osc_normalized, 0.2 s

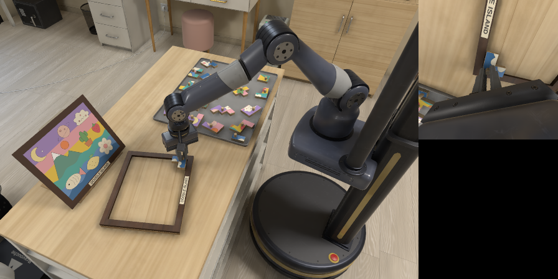R 453 435 854, -1 0 -100, 52 85 -1, 11. Base. Camera 3 943 1645, 38 -58 -72, -84 -55 0

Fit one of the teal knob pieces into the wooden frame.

[0.003, -0.004, -0.013, 0.000, 0.000, 0.000, 1.00, 0.000, 0.000, 0.000]
